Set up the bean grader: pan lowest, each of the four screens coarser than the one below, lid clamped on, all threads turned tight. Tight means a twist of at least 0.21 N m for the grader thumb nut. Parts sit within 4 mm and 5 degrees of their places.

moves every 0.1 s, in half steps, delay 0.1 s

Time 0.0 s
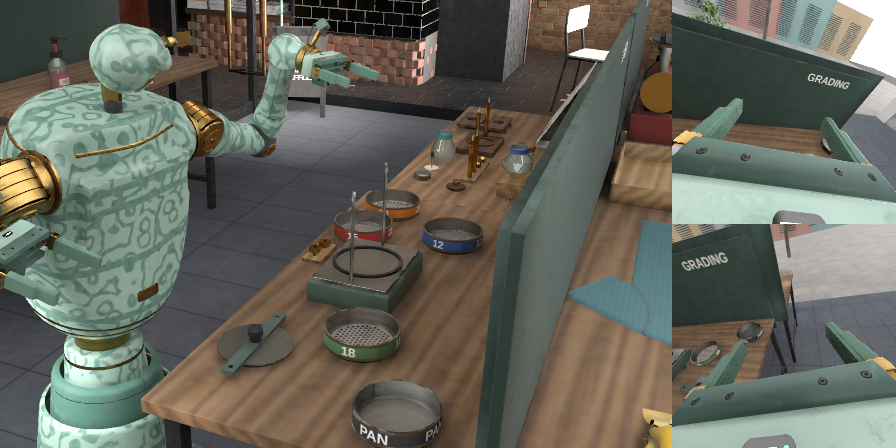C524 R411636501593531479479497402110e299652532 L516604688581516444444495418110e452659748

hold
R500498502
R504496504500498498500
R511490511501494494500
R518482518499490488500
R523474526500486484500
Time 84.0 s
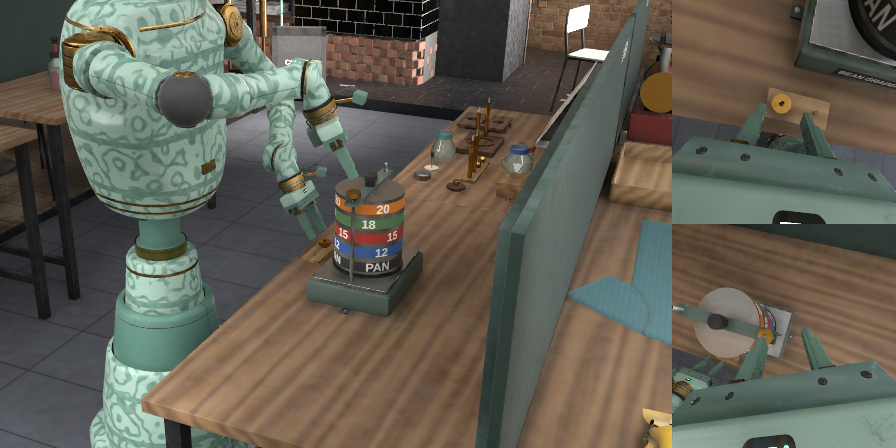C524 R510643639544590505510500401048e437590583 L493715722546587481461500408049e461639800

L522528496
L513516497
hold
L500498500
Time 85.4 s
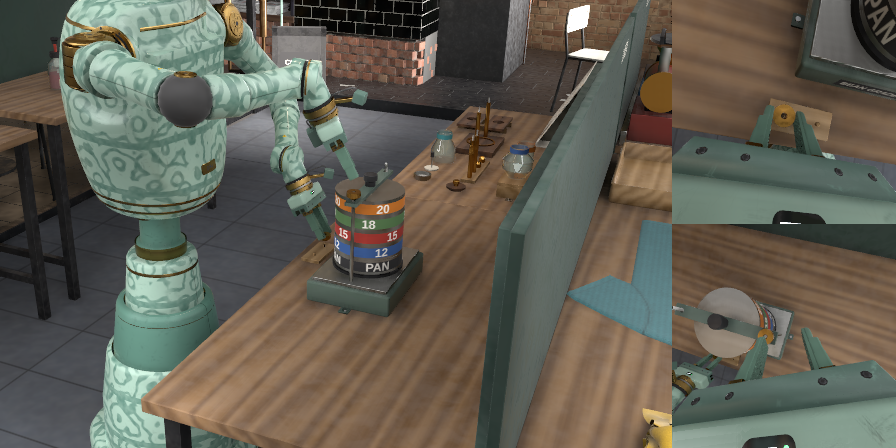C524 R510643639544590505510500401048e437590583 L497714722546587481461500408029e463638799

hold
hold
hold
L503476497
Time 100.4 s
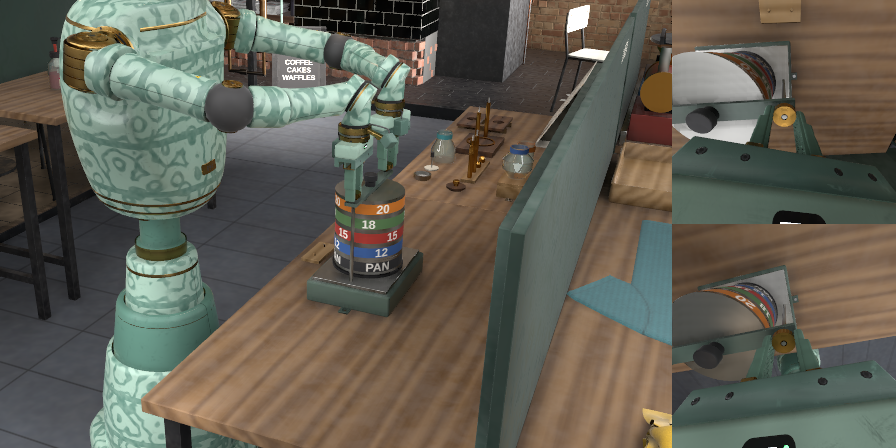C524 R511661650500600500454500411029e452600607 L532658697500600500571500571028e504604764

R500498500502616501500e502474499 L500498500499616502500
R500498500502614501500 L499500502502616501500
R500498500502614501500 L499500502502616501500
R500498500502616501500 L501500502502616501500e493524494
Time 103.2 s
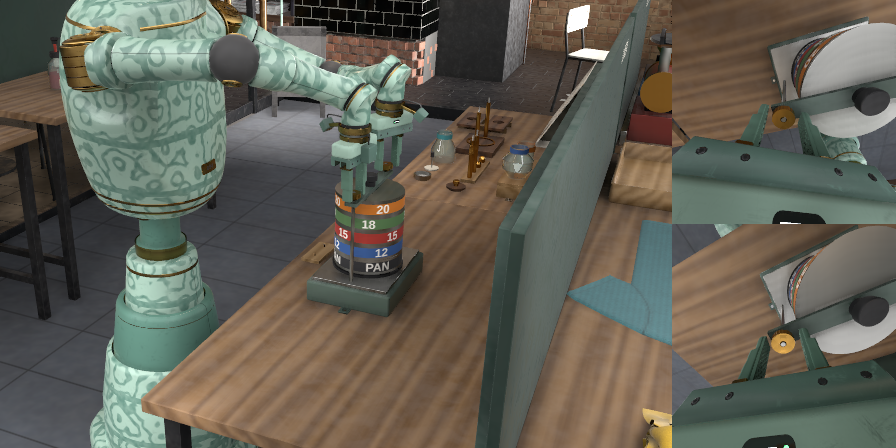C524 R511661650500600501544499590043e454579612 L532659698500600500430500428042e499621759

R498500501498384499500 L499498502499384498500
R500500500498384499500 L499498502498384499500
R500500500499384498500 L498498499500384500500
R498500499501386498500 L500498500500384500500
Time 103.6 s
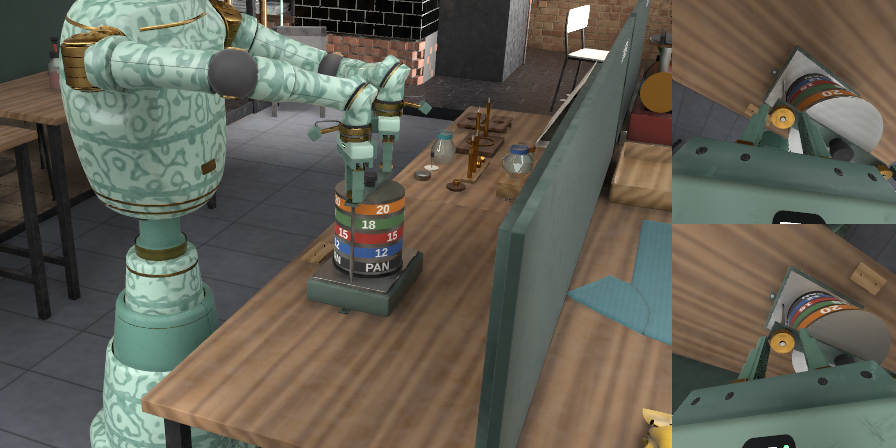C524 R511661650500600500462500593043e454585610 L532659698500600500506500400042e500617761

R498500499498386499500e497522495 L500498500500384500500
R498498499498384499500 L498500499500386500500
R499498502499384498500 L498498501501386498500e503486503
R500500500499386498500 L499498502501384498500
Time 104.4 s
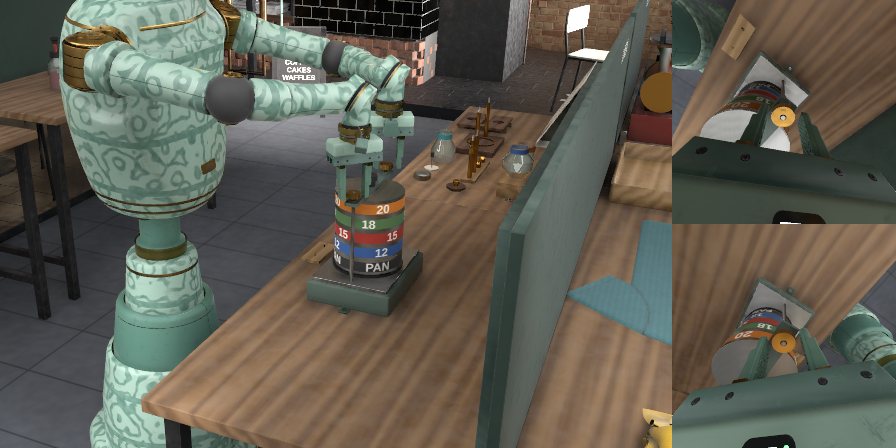C524 R511661650500600500411500454043e453596607 L533659698500600500599500517042e503608763

R498500499501384498500 L500498500500386500500
R500500500499384498500 L500498500501386498500
R500500500499386498500 L498500501501384498500
R499498502499386498500 L498498501498384499500
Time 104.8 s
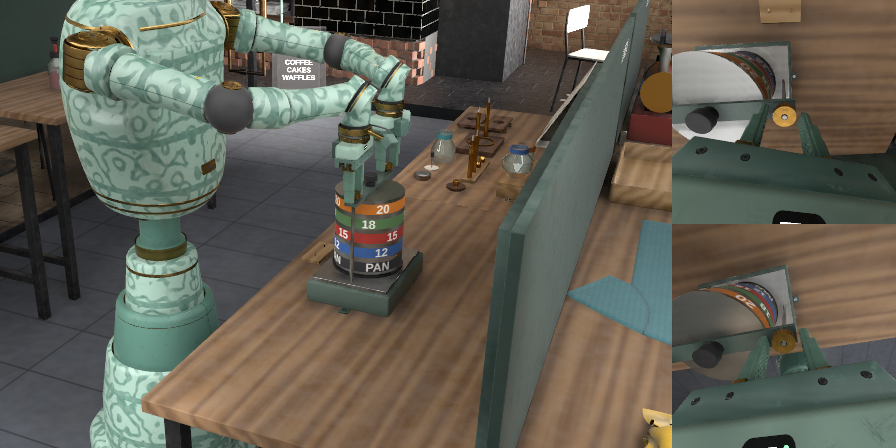C524 R511661650500600500475500403043e452600607 L533659697500600501554499584042e504604763

R498498499500384500500 L500498500498384499500
R498498499500392500500e498512501 L500498500498392499500
R498500499501430498500 L500498500500432500500
L498500501500474500500
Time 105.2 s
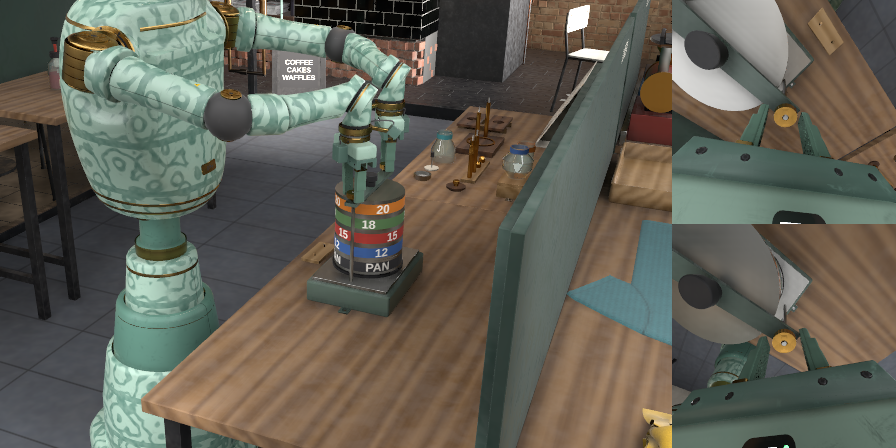C524 R511661650500600500550501414043e452604608 L533659698500600500479500598042e504600764

R499500502500496500500 L498498499
R499500502500500500460 L498500499500500500460
R499498502500500500460 L500498500500500500460
R498498501500502500471 L499498498500500500470
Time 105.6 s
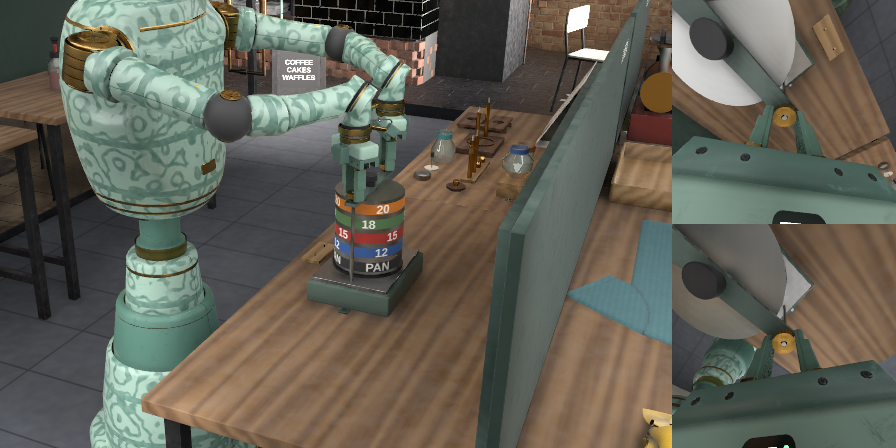C524 R511661650500600500555500417029e451604608 L533659698500600500474500596029e505599764

hold
R498498501500508500500 L499498498498508499500
R498498501500546500500 L499498498500548500500
R498498501502588501500 L499500498500590500500
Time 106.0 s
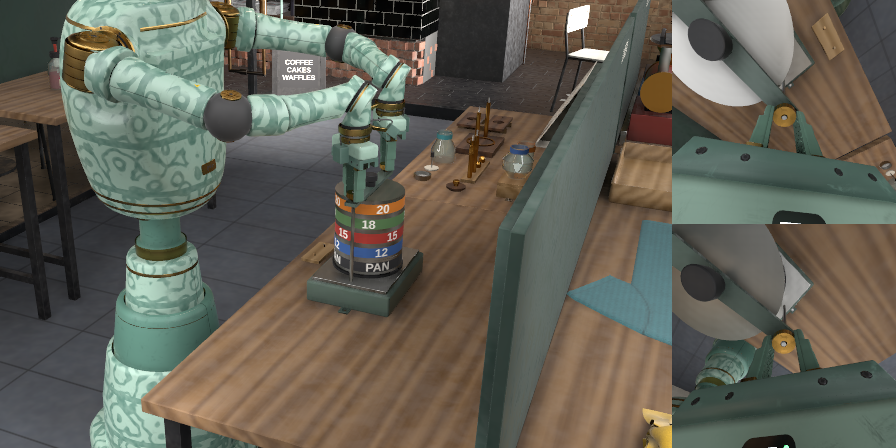C524 R511661650500600500550500414029e451604608 L533659698500600500479500598028e505599764

R498498501501612502500 L499500498500612500500
R498498501501616502500 L499500498499616502500e494526498
R498498501501616502500 L498500499499616502500
R498498501502616501500 L498500499500616500500
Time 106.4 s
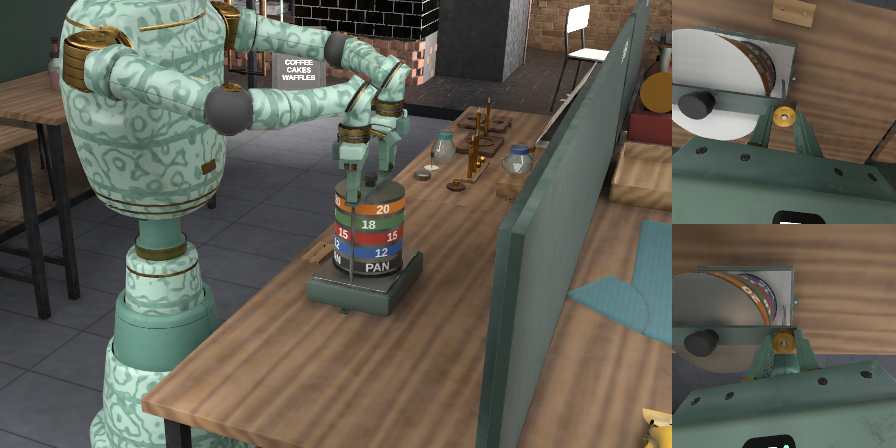C524 R511661650500600500474500403029e452601607 L532659698500600500554500584028e504603764

R498498501502616501500 L498500499500616500500
R499498502502616501500 L500500500501616502500
R499498502502614501500e504472501 L500500500501616502500
R499498502504614501500 L500500500500616500500
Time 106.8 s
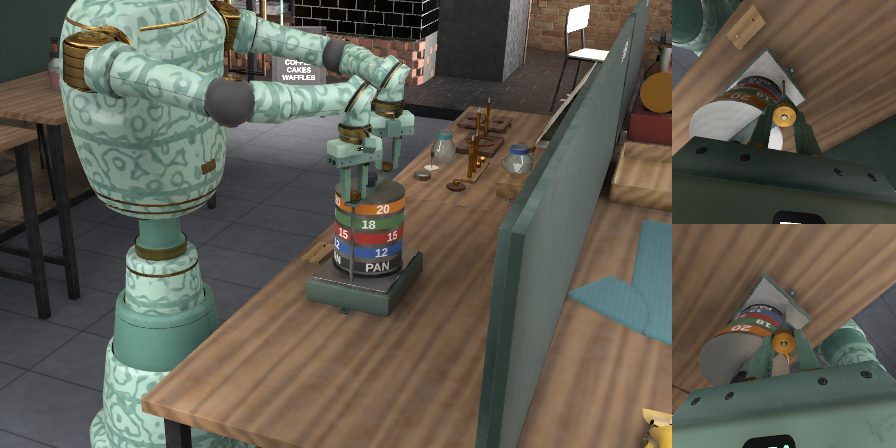C524 R511661650500600499411500455029e453597608 L532659697500600501599500516028e503607763

R498498501504616501500 L502500501500616500500e493526496
R498498501502616501500 L502500501499616502500
R498498501501616502500 L502500501499616502500
R499498502501616502500 L504500501500616500500
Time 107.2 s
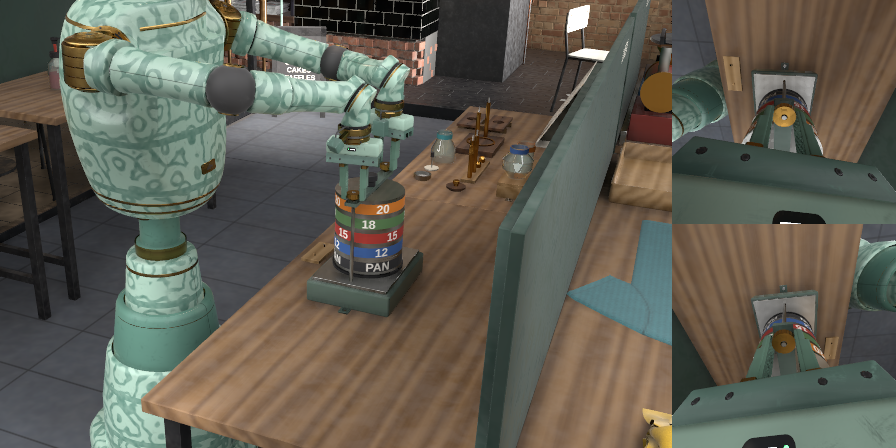C524 R511662650501600500407501535029e453592608 L532659698499600500578500437028e502612762

R499498502501616502500e502472507 L504500501500614500500
R499498504503616503500 L504500499500614500500
R499498504503614503500 L504500499500616500500e493524490
R499498504504614501500 L505500497501616498500
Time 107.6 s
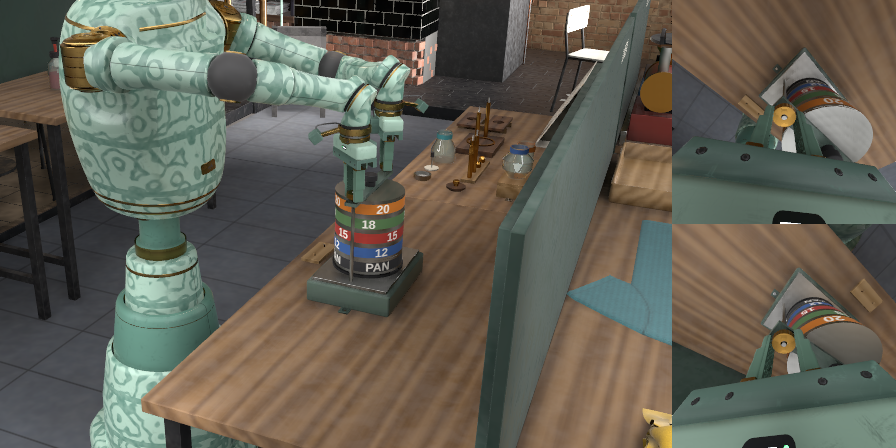C524 R511662650500600499464501593029e454587609 L532659698499600500506500400028e501615762

R499498504504616501500 L505500497500616500500
R499498504504616501500e503468513 L503500497498616499500
R499498504504616501500 L504500495498616499500
R499498504504608501500 L504500495498608499500e488526484
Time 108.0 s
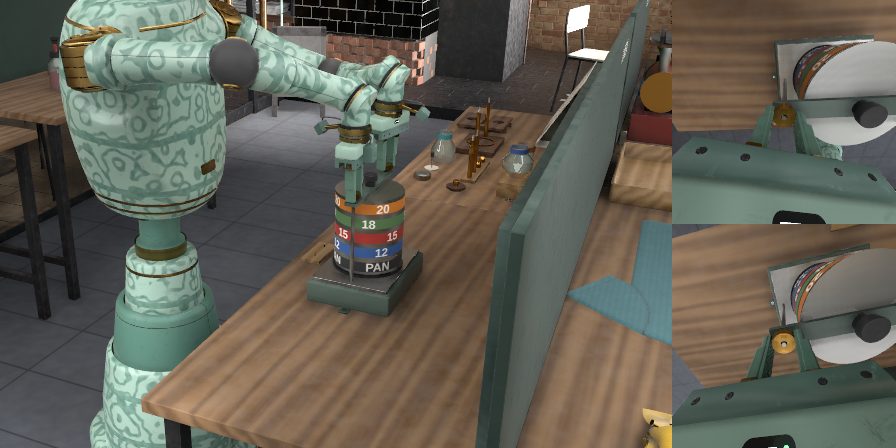C524 R511662649500600499545501589029e455581611 L532659698499600501430500429028e499620760

R499498504504568501500 L504500495498568499500
L502500494498528499500
R499498504502504499500
hold
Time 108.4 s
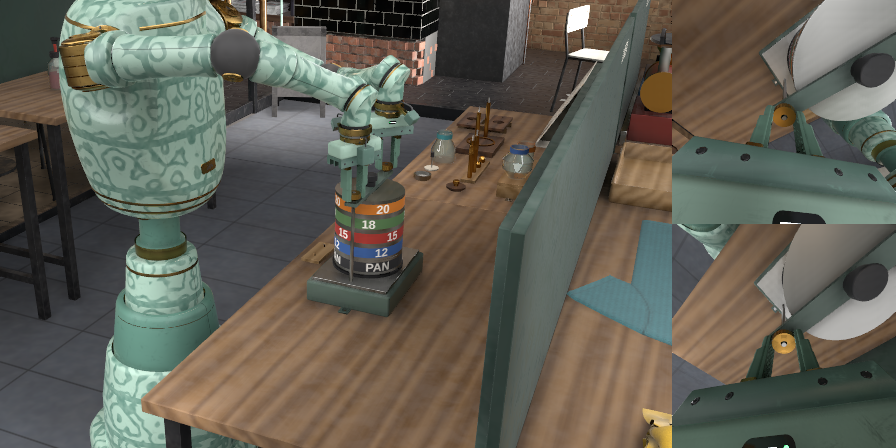C524 R511662649500600499577501564029e455577614 L532659698500600501407500464028e498623758

L502500494498498499500
R499498504502498501513 L502500494498498499514
hold
hold
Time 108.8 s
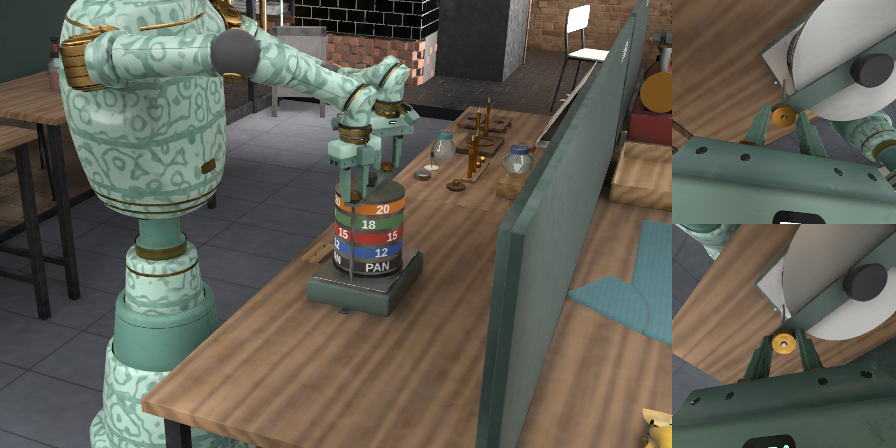C524 R511662650499600500577501564042e455577614 L532659698500600501407500464042e498623758

R500498500501500498500
R499498502501492498500 L498498501500492500500
R499498502500454500500 L499498502500454500500
R498498499500412500500 L500498500499410498500
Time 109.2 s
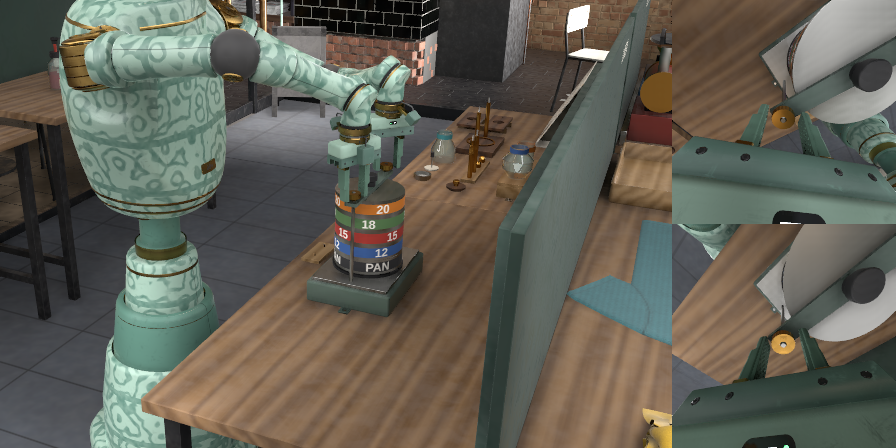C524 R511661650500600500573500568042e455577613 L532659698500600501409500459042e498623758

R499500498499390498500 L500498500499388498500
R498500499499384498500e497524487 L498498499500386500500
R498500499498384499500 L498498499500384500500
R500500500498384499500 L500500500500384500500e507484506
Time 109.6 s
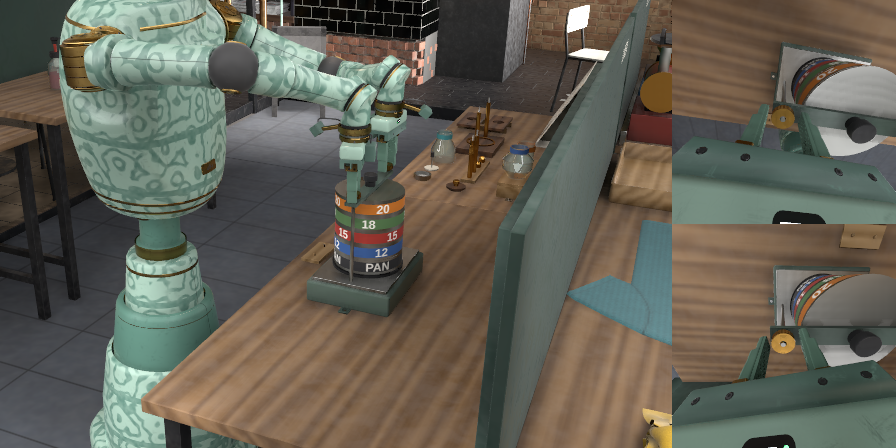C524 R511661650500600500504500600042e454582610 L532659698500600500465500406042e499618760

R500500500499384498500 L500500500499384498500
R498500499499384498500 L498500501501386498500
R498500499498386499500 L498496501500386500500
R498498501498386499500e499520498 L500498500498384499500
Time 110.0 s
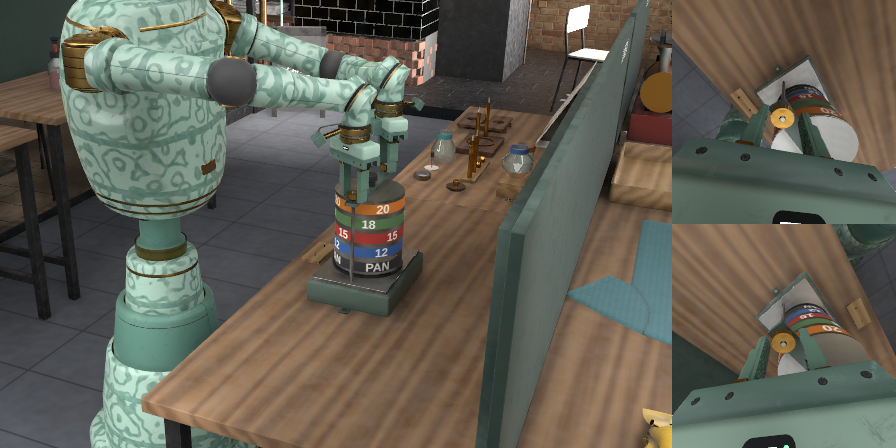C524 R511661650500600500428500570042e454588608 L532659698500600501546500411042e501615762

R500500500499384498500 L500500500499384498500
R500500500501384498500 L500500500500384500500
R498500499498384499500 L498498499500384500500
R498500499498384499500 L498498499500384500500e503484503
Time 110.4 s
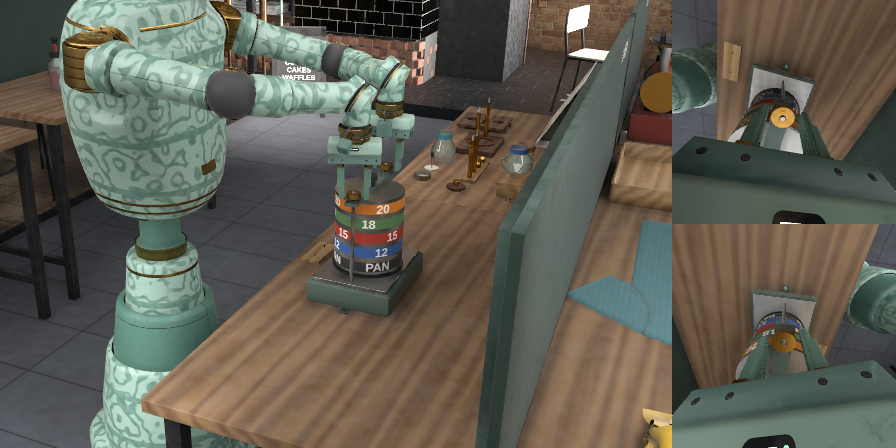C524 R511661650500600501400500494042e453594607 L533659698500600500597500475042e502610763

R498500501499384498500 L499498502501386498500
R498500499501386498500 L499498502499386498500
R498500499499386498500e498516499 L500498500499384498500
R500498500499384498500 L500498500498384499500
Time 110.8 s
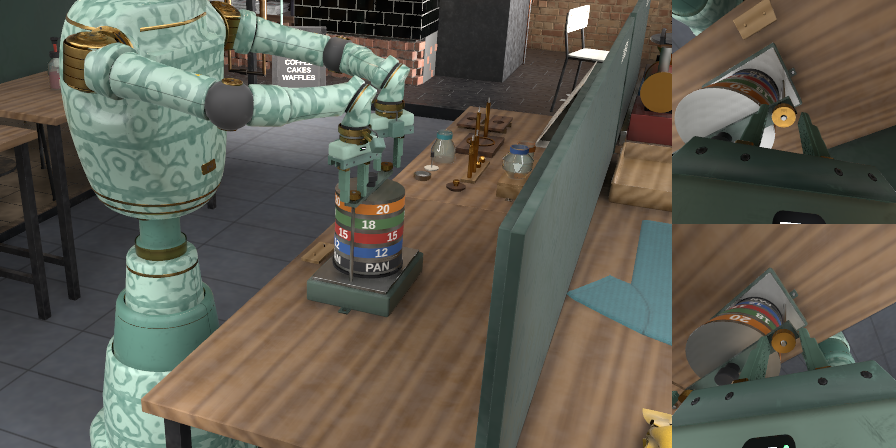C524 R511662650500600501438500422042e452599607 L532659698501600500584499555042e503606763

R499498502499384498500 L500498500500384500500
R500500500500384500500 L498498499500384500500
R498500499500384500500 L498498499498386499500
R498500499499392498500 L498500501498392499500
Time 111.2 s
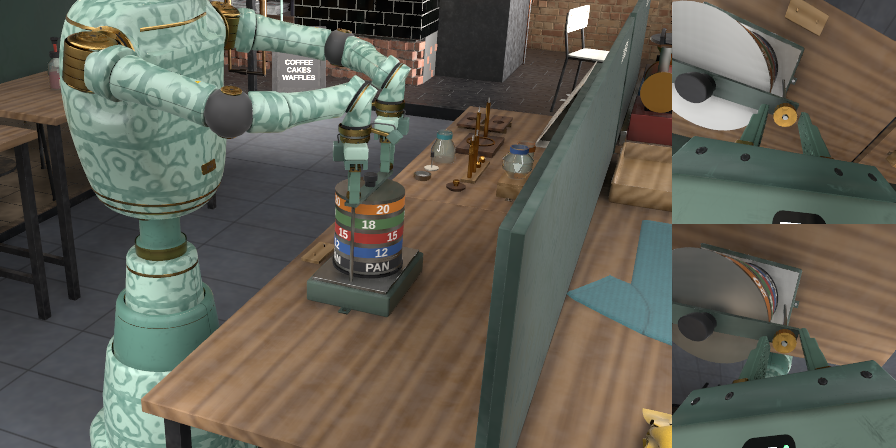C524 R511661650499600501517501401042e452602608 L532659697500600501515499599042e504602763

R498500501499432498500 L499498502500430500500
R500498500500474500500
R500498500
R500500500500500500460 L498500499500500500460
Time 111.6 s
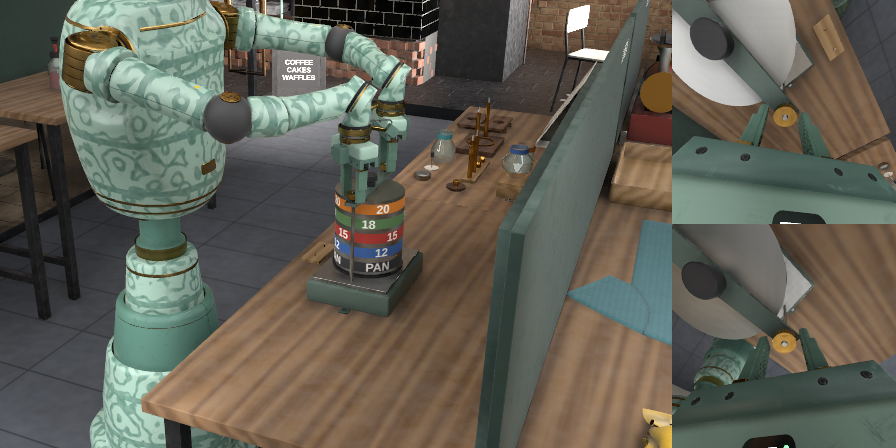C524 R511661650500600500555500416042e451605608 L533659698500600500474500597042e505599764

R498500501500500500460 L498500499500500500460
R498500499500500500470 L497500497498500499471
R498500501
R498500501500508500500 L499500498500508500500
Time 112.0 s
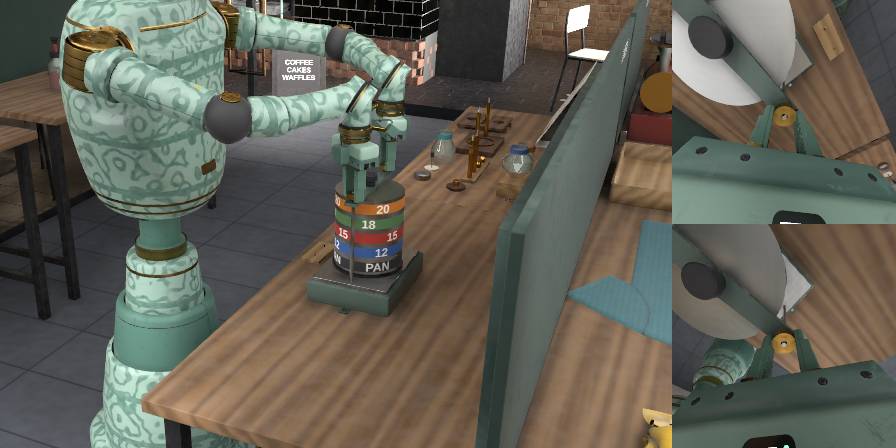C524 R511661650500600500555500417029e451605608 L533659698500600500474500596029e505599764

R498500501500548500500 L499500498500548500500
R498500501502590501500 L497500497500590500500
R498500501502612501500e503474497 L497500497499612502500e496528499
R498500501501616502500 L497500497499618502500
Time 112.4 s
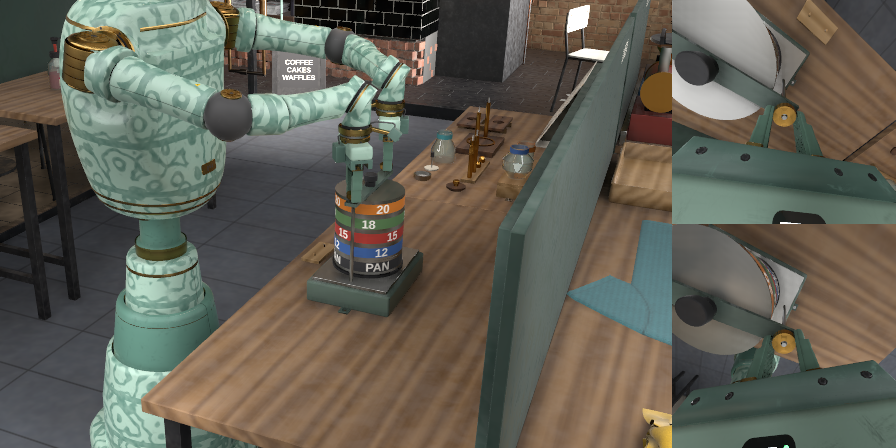C524 R511661650500600500516500401029e452604608 L533659698500600500515500599029e504601764

R498500501501616502500 L498500499499618502500
R498500501502616501500 L498500499499618502500
R498500501502616501500 L498500499502616501500
R498498501502616501500 L498500501502614501500
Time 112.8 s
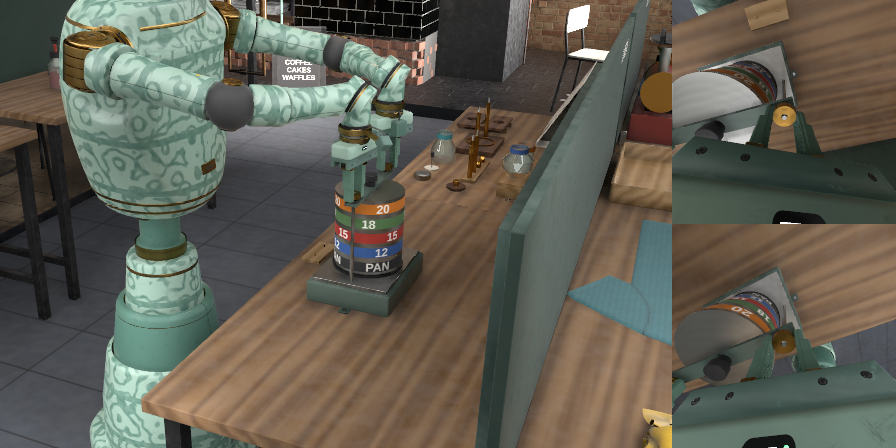C524 R511662650500600499437500422029e452599608 L532659697500600500584500554029e503605763

R498498501504614501500 L499500502500616500500
R498498501504614501500 L499500502499616502500
R499498502502616501500e502472501 L501500502501616502500
R499498502502616501500 L501500502502616501500
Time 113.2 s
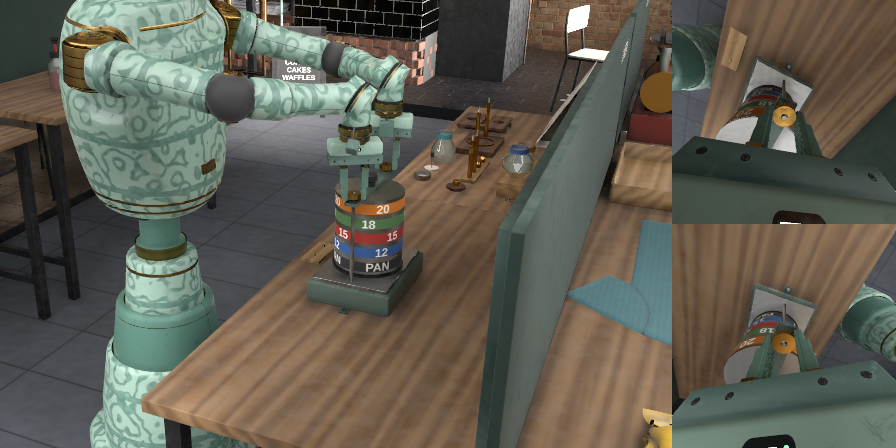C524 R511662650500600500400500494029e453595607 L532659697500600500597500474029e502609763

R499498502502616501500 L502500501500616500500e494526492
R499498502501616502500 L504500501500616500500
R499498504503616503500 L504500501500614500500
R499498504503616503500 L504500499500614500500
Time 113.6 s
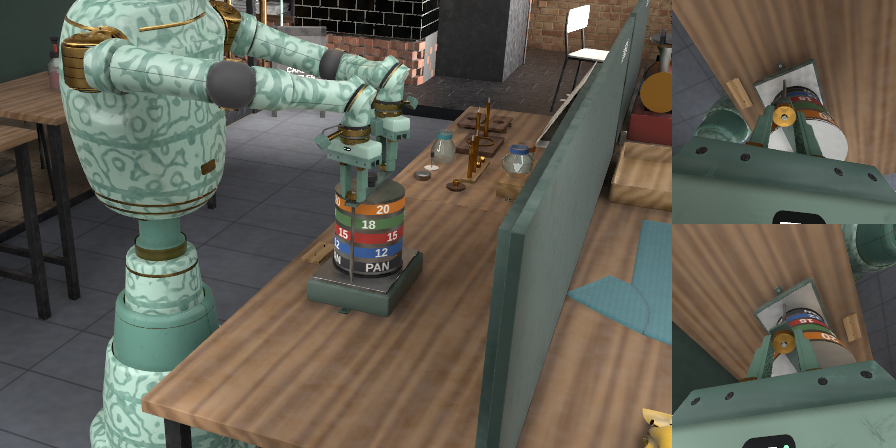C524 R511662650500600499429501570029e454590608 L532659698499600500545500411029e501614762

R499498504504616501500e506470510 L504500499500616500500
R499498504504614501500 L505500497501616498500
R499498504504614501500 L505500497500616500500e491526487
R499498504504616501500 L503500497500616500500
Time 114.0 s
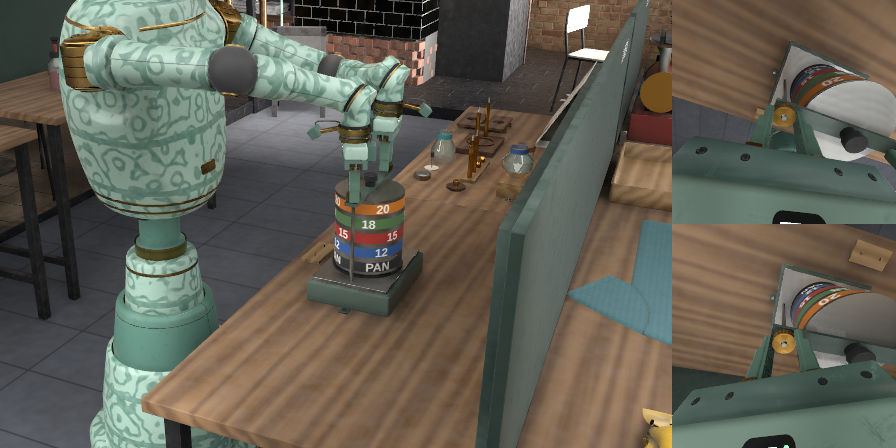C524 R511662649501600499504501600029e454584610 L532659698499600501465500406028e500617761

R499498504504616501500 L503500497498616499500
R499498504504608501500e504474516 L504500495498608499500
R499498504504570501500 L504500495498570499500
hold
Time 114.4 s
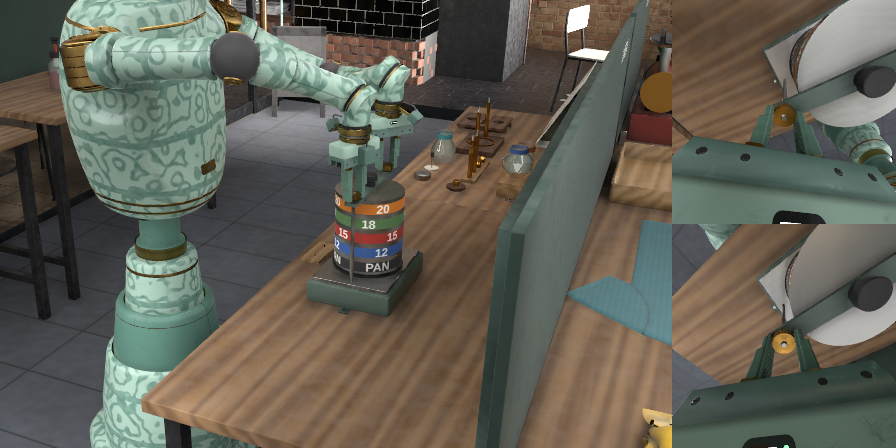C524 R511662649500600499574501567029e455579613 L532659698500600501409500459028e498622759

hold
hold
R501498504504500499513 L502500494498500499514
hold
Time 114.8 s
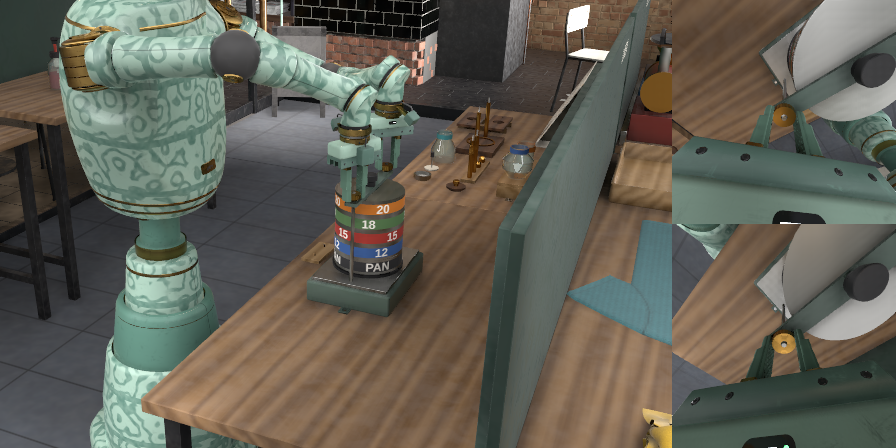C524 R511662649500600499577501564029e455578613 L532659698500600501407500464029e498622758

hold
R498498501500498500500
R498498501500474500500 L498498501498474499500
R498498499498430499500 L499498502500430500500
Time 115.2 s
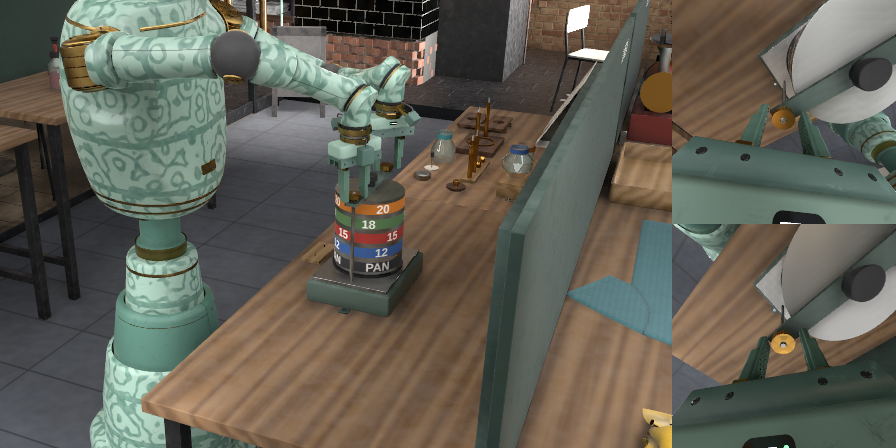C524 R511662650500600500576500565042e455578613 L532659697500600500407500462042e498623758

R499500498498398499500 L500498500501396498500e506484508
R500500500499386498500 L500498500501386498500
R500500500501384498500e497522489 L498500499499384498500
R498500499498384499500 L500498500498384499500
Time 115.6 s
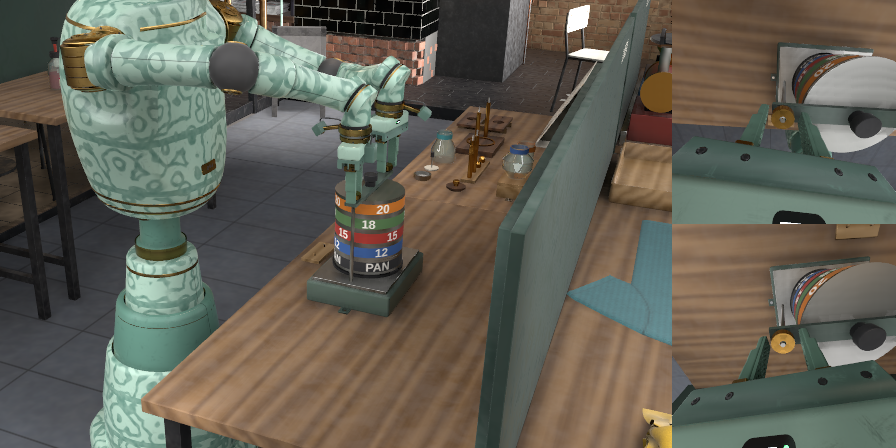C524 R511662650500600500514500599042e454582610 L532659698500600500456501410042e499620760

R498498501498384499500 L500498500498384499500
R498500499498384499500 L499500502500386500500
R500500500499384498500 L498500501500386500500
R500500500499386498500 L498498499501384498500
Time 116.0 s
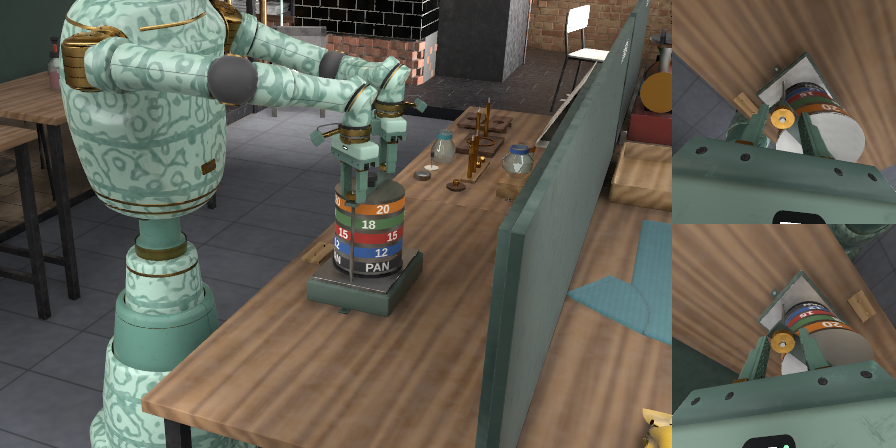C524 R511662650500600500436500577042e454588609 L533659698500600500537500407042e501615762

R498500499498386499500 L498498499501384498500e505484504
R498500499498384499500 L500498500500384500500
R500500500501384498500e499518498 L500498500498384499500
R498500501501384498500 L500498500498384499500
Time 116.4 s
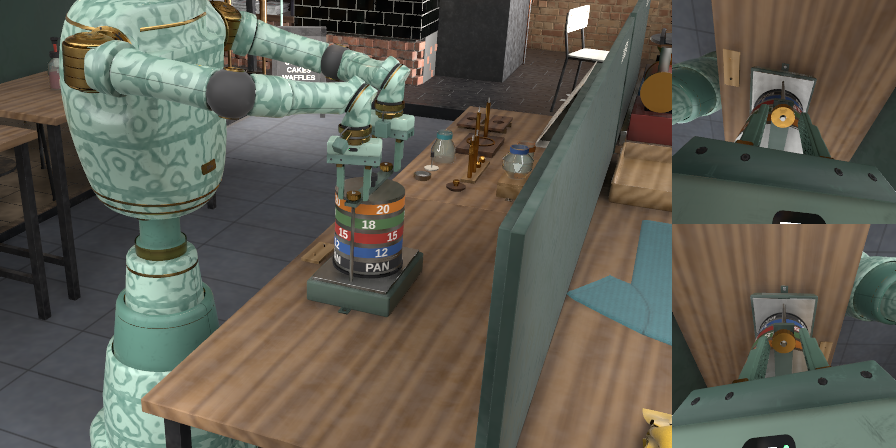C524 R511662650500600500400500504042e453593608 L533659697500600500594500465042e502611762

R498498499499386498500 L498498501500386500500
R498500499499386498500 L498500501500386500500
R500500500498384499500 L500498500501384498500
R498500499498384499500 L500498500501384498500
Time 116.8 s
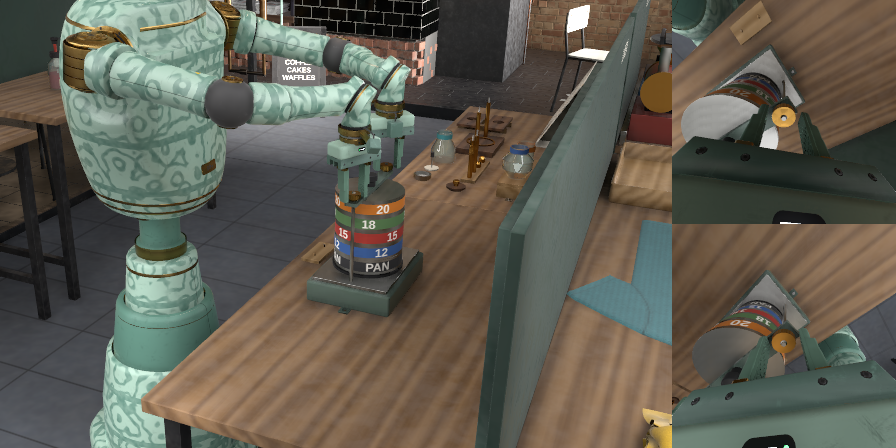C524 R511662650500600500430500429042e452598607 L532659698500600500589500546042e503607763

R498498499499384498500 L500498500498384499500
R498500499501384498500 L498500499498384499500
R499500502500384500500 L498500499500386500500
R499500502499386498500e499512504 L500498500501386498500e502488501
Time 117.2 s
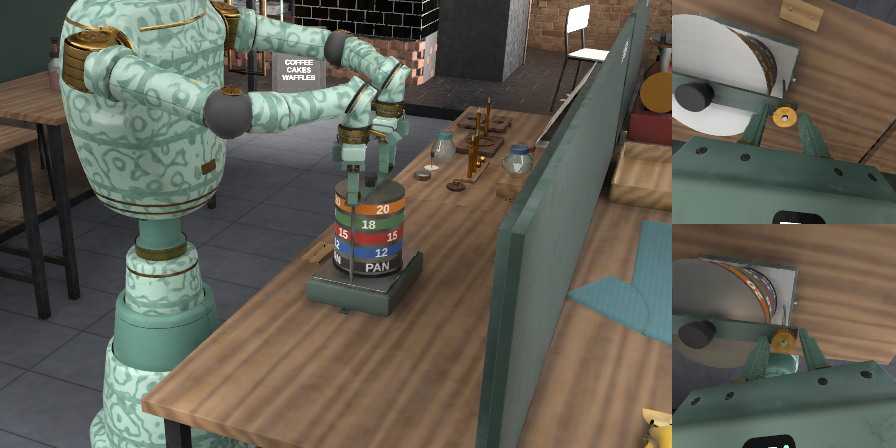C524 R511662650500600501506501400042e452603607 L532659697500600500525500597042e504602764

R500500500499410498500 L499498502499410498500
R498498499500454500500 L498498501500454500500
L498498499500486500500
hold
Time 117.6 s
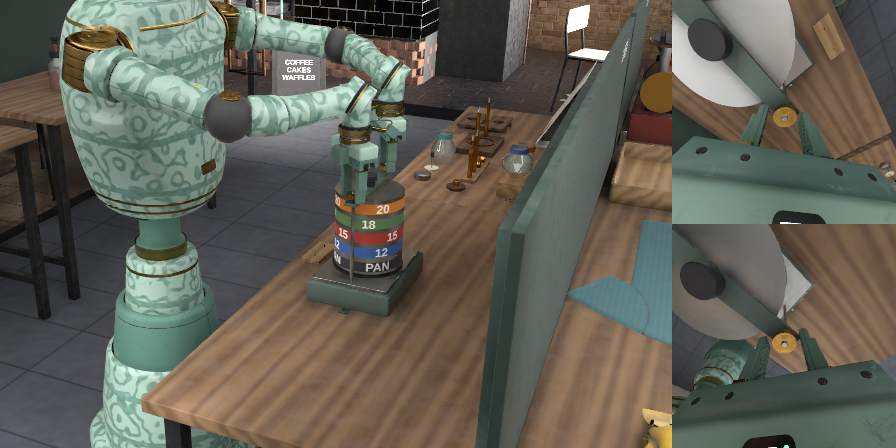C524 R511662650500600500555500416042e451605608 L532659698500600500474500597042e504600764

R500500500500500500460 L500500500500502500460
R500500500501500498460 L498500501500502500460
R500498500501500498463 L498500501500500500460
R498498501
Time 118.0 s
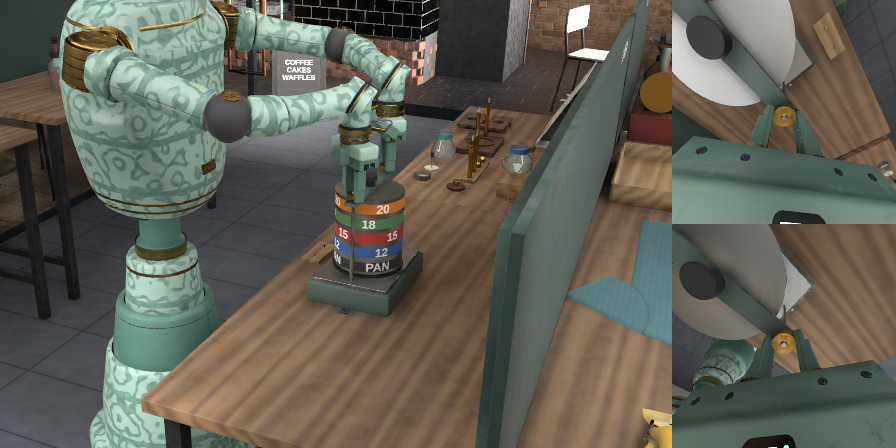C524 R511662650500600500555500416029e451605608 L533659698500600501474499597029e504600764

R498498501500526500500 L497500497500526500500
R498498501500570500500 L497500497499570502500
R499498502501602502500 L497500497499604502500
R499498502501614502500 L497500497499616502500
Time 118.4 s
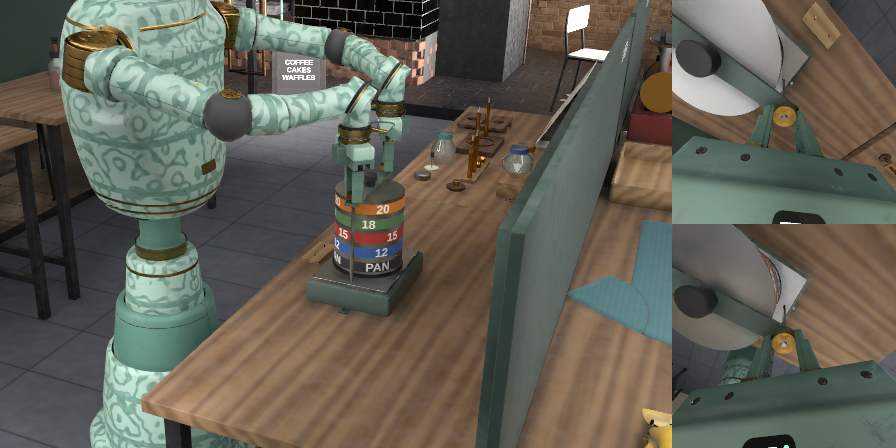C524 R511662650500600500526500403029e451604608 L533659698500600500505500600029e504601764

R499498502502616501500 L496500499499616502500
R499498502502616501500 L498500499499616502500
R498498501502616501500 L498500499501618502500
R498498501502616501500 L498500501501616502500
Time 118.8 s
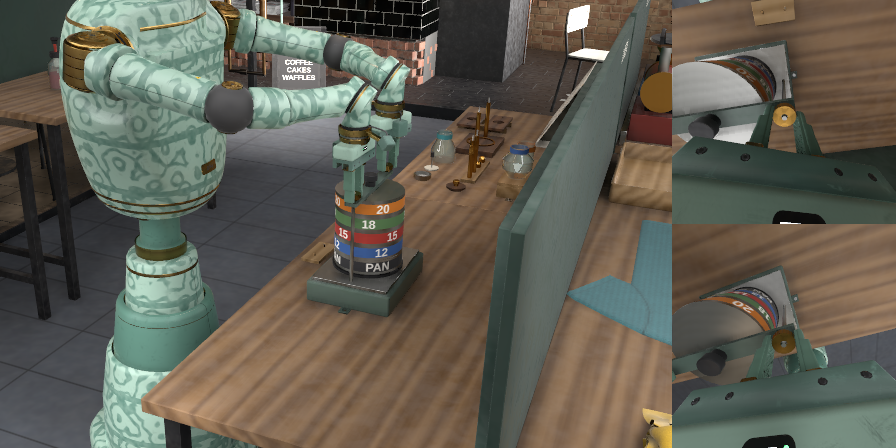C524 R511662650500600500446500416029e452600608 L532659697500600500578500563029e504605764

R499498502502616501500e502474499 L499500502499616502500
R499498502502616501500 L499500502500616500500
R499498502502616501500 L501500502500616500500e493526494
R498498501504616501500 L501500502502616501500
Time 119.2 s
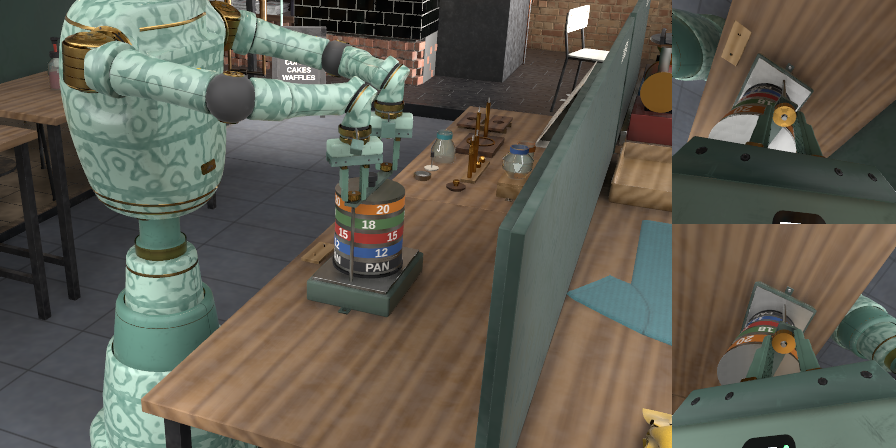C524 R511662650500600499401500484029e453595608 L532659697500600500599500484028e503609763

R498498501504616501500 L502500501502614501500
R498498501502616501500 L504500501500614500500
R499498502501614502500e504470507 L504500501500616500500
R499498502501614502500 L504500501500616500500
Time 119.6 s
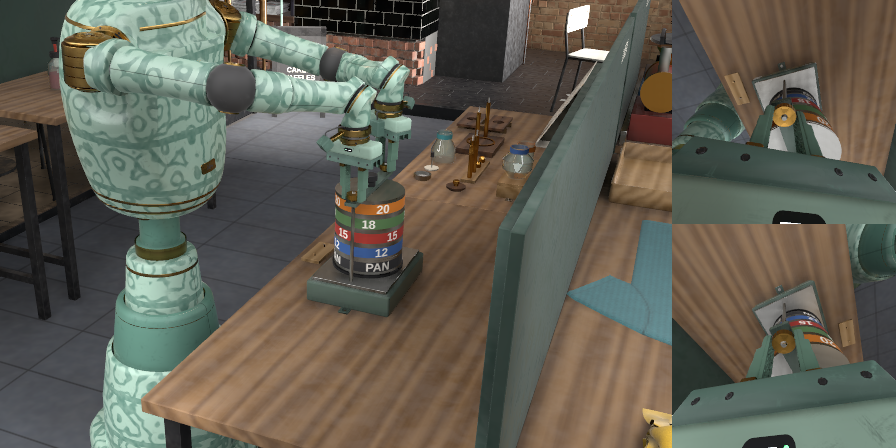C524 R511662650501600500422501563029e453591608 L532659698499600500555500416028e501613762

R499498504501616502500 L504500499500616500500
R499498504503616503500 L504500499500616500500e493526490
R499498504503616503500 L505500497500616500500
R499498504504616501500 L505500497498616499500
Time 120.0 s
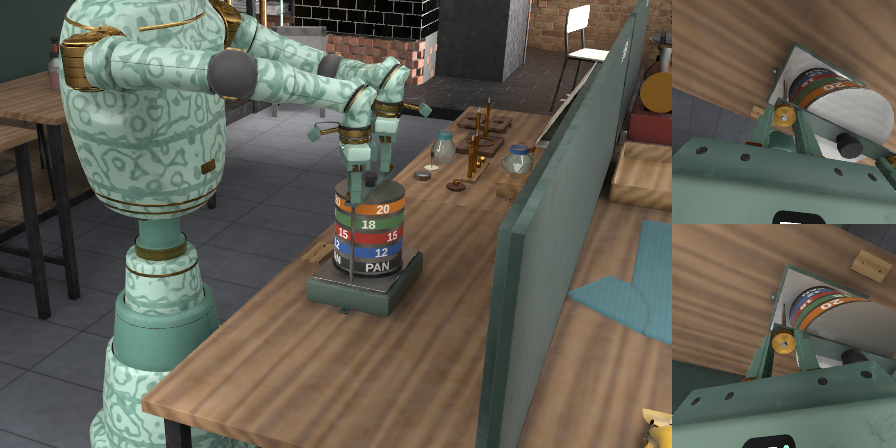C524 R511662649500600499494501600029e454585610 L532659698499600501474501403028e500617761

R499498504504616501500e503468513 L505500495498616499500
R499498504504614501500 L504500495498616499500
R499498504504590501500 L504500495498590499500
R499498504504546501500 L504500495498546499500
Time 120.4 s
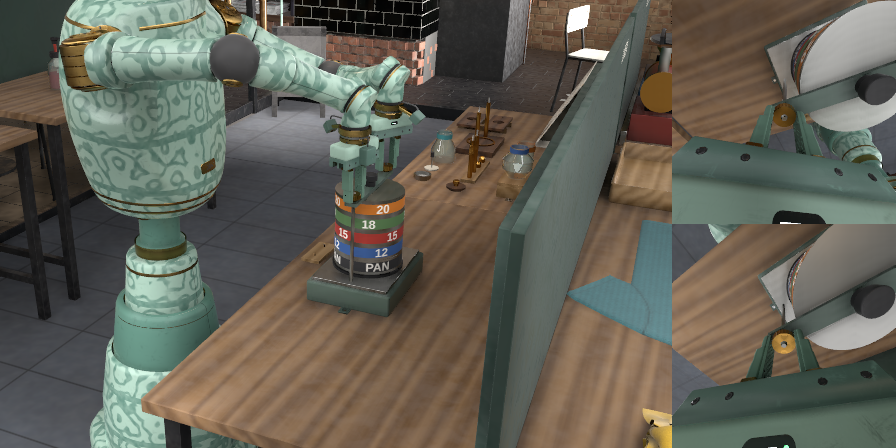C524 R511662649500600499569501572029e455579612 L532659698500600501412500453028e498621759

hold
hold
R499498504502498499513 L502500494498500499514
hold
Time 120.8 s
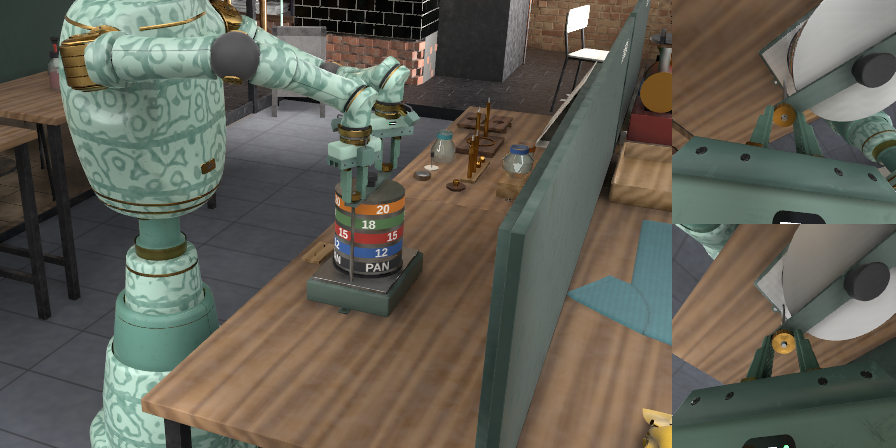C524 R511662649500600499577501563029e455578613 L532659698500600501407500464029e498622759

hold
L498498499
R499498502500492500500 L498498499498490499500
R499498502500454500500 L500498500498452499500e501498502
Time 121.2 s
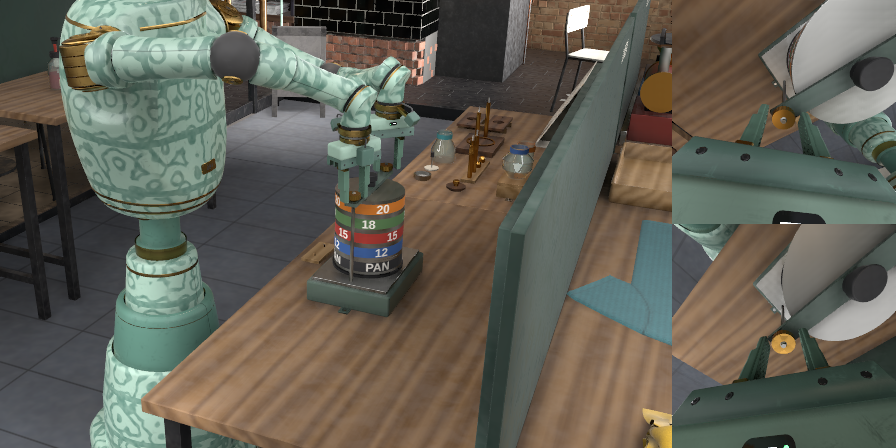C524 R511662650500600500577500564042e455578613 L532659697500600500407500463042e498622758

R500500500498412499500 L500498500500412500500
R498500499498390499500 L500498500500390500500
R498500499498384499500 L498498499501384498500
R498498499499384498500e497520489 L499500502501384498500
